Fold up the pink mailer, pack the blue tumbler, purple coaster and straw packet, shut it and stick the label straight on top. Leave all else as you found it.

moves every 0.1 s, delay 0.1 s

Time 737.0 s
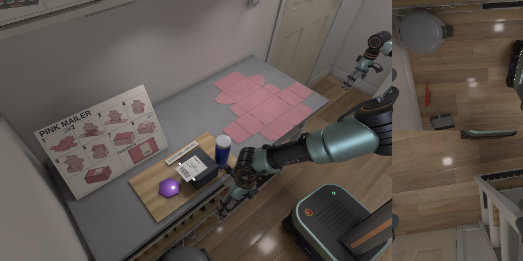C549 R709706513500600500416500446126t500425646i512574647m488574647e752654446 L537700342500600500584500554126t500575645i512426647m488426647e592585328

R501499500 L502498500
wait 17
R501499500t500501500i500499500m500499500 L504498503500503499500t500499500i500501500m500501500
R497494504499500502500t500509500i500491500m500491500 L517498520502516495500t500491500i500509500m500509500
R493489509498500504500t500512500i500488500m500488500 L531497539504530489500t500488500i500512500m500512500
R491486512498500505500t500511499i500489499m500489499 L539495551506539487500t500489500i500511500m500511500
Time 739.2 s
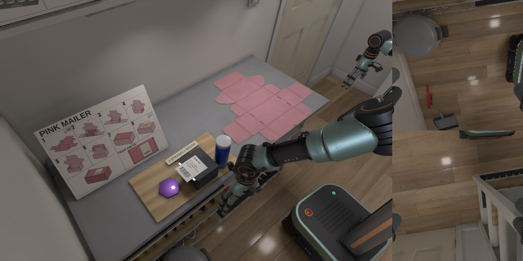C549 R707704515498600499416497446115t500433646i512565647m488565647e752653449 L543699350508600501594492534116t500567646i512434647m488434647e592586328

R491486512498500505500t500508499i500490499m500490499 L539494554507540489500t500492500i500511500m500511500
R490485511498500505500t500506500i500489500m500489500 L538492553509541491500t500493500i500511500m500511500
R490485511498500505500t500506500i500488500m500488500 L536491553510540493500t500494500i500511500m500511500
R490485511498499505500t500506500i500488499m500488499 L535490554512540494500t500494500i500511500m500511500
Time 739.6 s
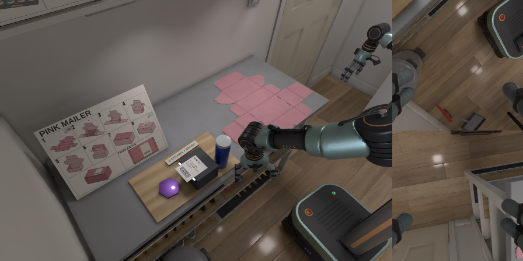C549 R703699519492600496416491446095t500441646i512554647m488554647e751652454 L556697369522598503596479484095t500558646i512446647m488446647e594592327

R490485511498499505500t500507500i500488495m500488495 L534489556513539496500t500494499i500511496m500511496
R490486511498500505500t500508500i500494498m500494498 L530488556514538498500t500493499i500510493m500510493
R491485511498500505500t500509500i500495495m500495495 L527487557515537500500t500492500i500506495m500506495
R490485511498500505500t500509496 L525486560516536502500t500491497i500502497m500502497
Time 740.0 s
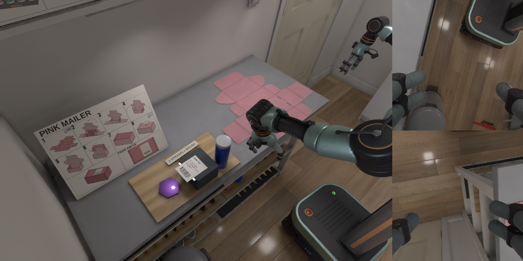C549 R698693524484598493418483446072t500452646i512541643m488541643e749650462 L570692396529595507566485426072t500549645i512461641m488461641e599611332

R491485511498500505500t500505496i500500499m500500499 L522486559516534503500t500492495
R490485511498500505500t500505500i500495498m500495498 L520486560516533504500t500497501i500505499m500505499
R490485511498500505500t500501499i500500499m500500499 L519485560516532505500t500500499i500500499m500500499
R490485511498500505500t500504499i500498500m500498500 L518484561516530506500t500496499i500502500m500502500
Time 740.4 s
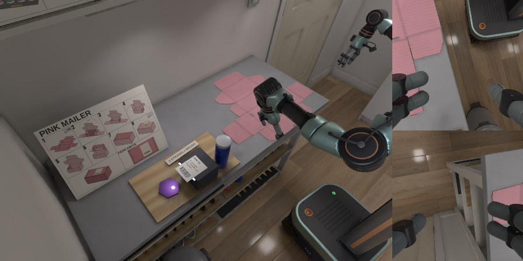C549 R693687529478597490419476447061t500458643i512537640m488537640e748647468 L579687421530594515525507403063t500543644i512463640m488463640e605628345

R491485511498500505500t500509497i500496500m500496500 L517484560515529506500t500490497i500504500m500504500
R491485511498500505500t500511497i500493499m500493499 L518484560515529506500t500499496i500498500m500498500
R491485510498500505500t500506498i500495499m500495499 L518484560515529506500t500502497
R491485510498500505500t500494498i500505500m500505500 L518484560514529506500
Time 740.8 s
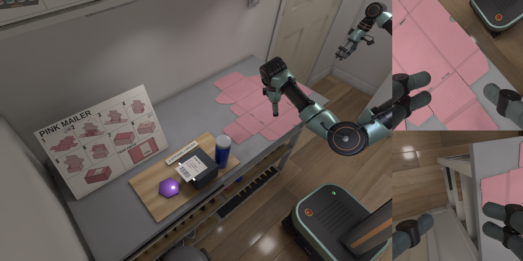C549 R688681533471595487421469447047t500468640i512532639m488532639e746644474 L585681446530593523482529406059t500539639i512462640m488462640e612639367

R491485510498499505500 L518484559513529507500
R490485511498500505500 L519484560514530508500
R491485510498500505500 L519484560513531508500
R491484510499500505500 L519484560513532509500
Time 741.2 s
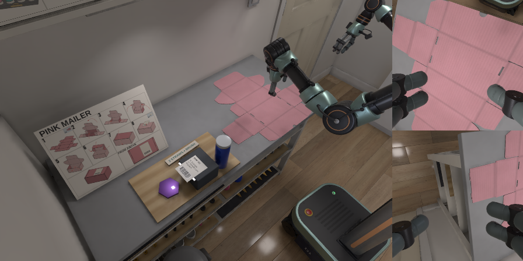C549 R684675538465592485423462448061t500460639i512538640m488538640e744640480 L593675471532591527443541429062t500540639i512461640m488461640e619641392

R491485509499500505500 L517485557513530509500
R494490506499500503500 L511490535508519506500
L505495512503508503500
L500499498501501501500
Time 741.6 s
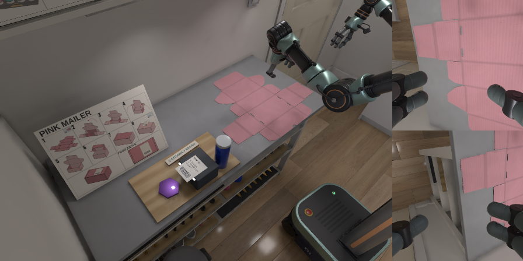C549 R681671541461590483425458449061t500460639i512539640m488539640e743638483 L598671488532590528422542454062t500540639i512461640m488461640e623638407

hold
L500499498
hold
R501500500 L501499500
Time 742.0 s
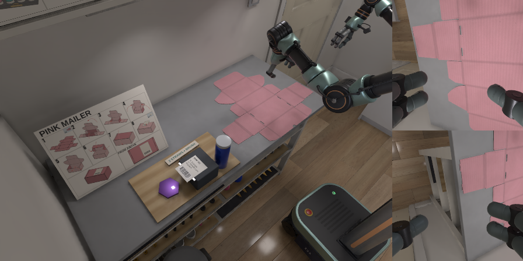C549 R681671541461590483425458449061t500460639i512539640m488539640e743638483 L597671487532590529422542454062t500540639i512461640m488461640e623638407

R501499499
hold
hold
L501499498
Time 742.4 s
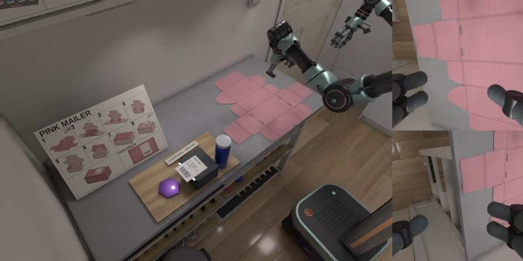C549 R681671541461590483425458449061t500460639i512539640m488539640e743638483 L597671487532590529422542454062t500540639i512461640m488461640e623638407

hold
B501504502
B503515507
B507530514
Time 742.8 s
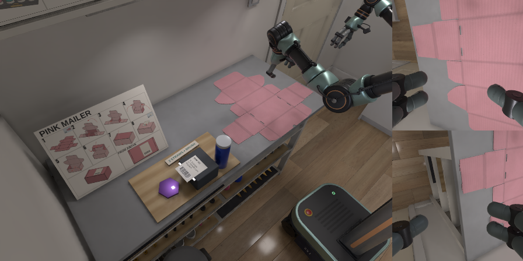C549 R679671540460590483426458448061t500460639i512539640m488539640e740638483 L596670486531591529422542453062t500540639i512461640m488461640e621638405

B510545520
B511553524
B511557525
B511553524
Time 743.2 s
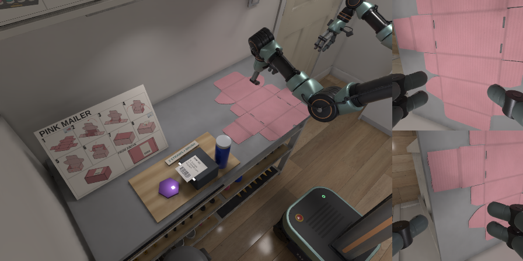C549 R648671529462591480429458443061t500460639i512539640m488539640e714638476 L568671470530590531425542448062t500540639i512461640m488461640e600638391

B509544520
B506529514
B503513507
hold
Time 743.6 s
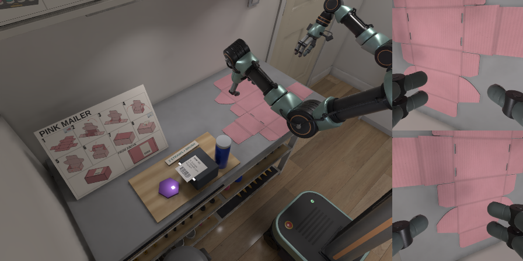C549 R629671520464591479431459440061t500460639i512539640m488539640e700638471 L552671458529590532428543446062t500540639i512461640m488461640e589638382

hold
hold
hold
hold
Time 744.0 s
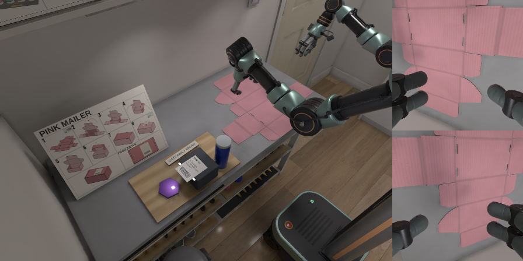C549 R631671522463590479432458440061t500460639i512539640m488539640e699638471 L554670459528590532428542445062t500540639i512461640m488461640e588638382

hold
hold
hold
hold
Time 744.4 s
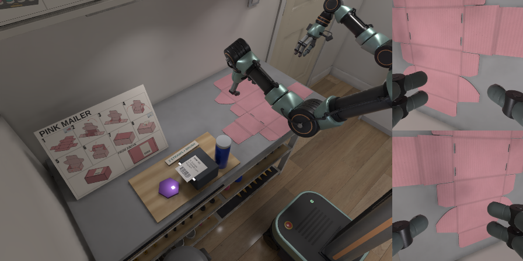C549 R630671521463591479432458440061t500460639i512539640m488539640e698638471 L553671458528590532428542445062t500540639i512461640m488461640e588638382

hold
R500500499 L500501499
R500505499e498505501 L500506499e499505502
R500513499e498513501 L501513499e499513502
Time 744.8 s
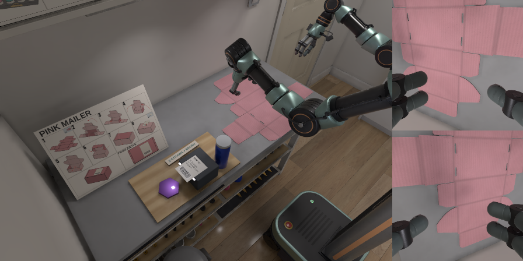C549 R630672521463590479432458440061t500460639i512539640m488539640e698638471 L553672459528590532428542445062t500540639i512461640m488461640e588638382

R501521499e499520501 L501520499e499520501
R501526499e499522500 L501525499e500522501
R501526499e499522500 L501526499e500522501
R501522499e499521500 L501523499e500521501
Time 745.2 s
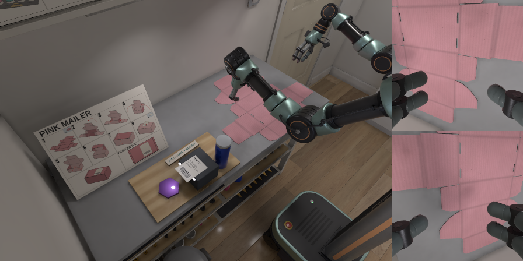C549 R630682521463590479432458440061t500460639i512539640m488539640e698647471 L553682459528590532428542445062t500540639i512461640m488461640e588648381

R501519499e498520501 L500519499e499520502
R501520499e498521501 L501520499e499521502
R501521499e498521501 L501520499e499521502
R501521499e498521501 L501521499e499521502
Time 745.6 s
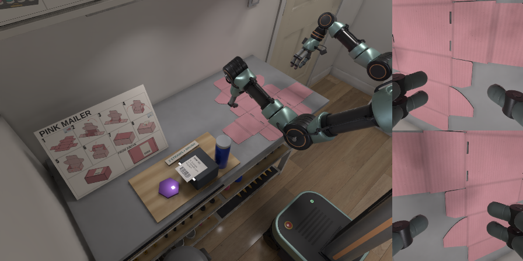C549 R630690521463590479432458440061t500460639i512539640m488539640e698654471 L553690459528590532428542445062t500540639i512461640m488461640e588654382

R500520499e498520501 L500520499e499520502
R500517499e498520501 L500518499e499520502
R501510499e498516502 L501510499e498516502
R501503499 L501503499
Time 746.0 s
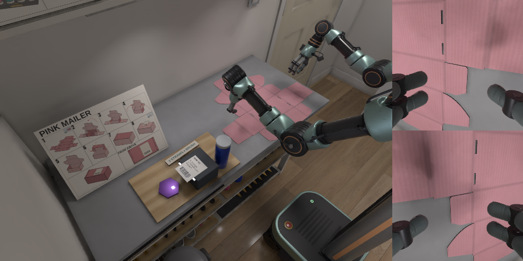C549 R630698521463590479432458440061t500460639i512539640m488539640e698665471 L553698458528590532428542445062t500540639i512461640m488461640e588665382

hold
hold
hold
hold
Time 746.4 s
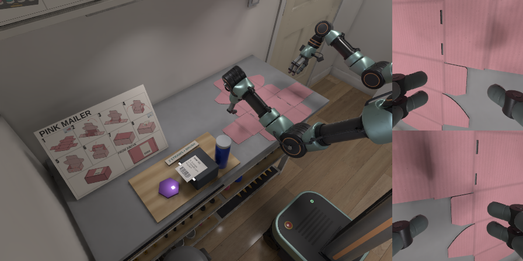C549 R630698521463590479432458440061t500460639i512539640m488539640e698665471 L553698458528590532428542445062t500540639i512461640m488461640e588665382

R481516499500500499500 L503516518499500500500
R463531499 L506531537
R455538499500500498500 L508538544498500500500
R461535500500501498500 L506536537
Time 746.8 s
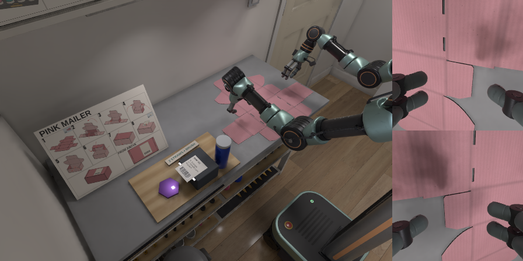C549 R619709521464591478431459441061t500460639i512539640m488539640e688662471 L555708470529591530428542445062t500540639i512461640m488461640e590661391

R474531498 L505532524499500501500
R487527497 L504527512
R496520498 L503519504
R499512498 L503512501
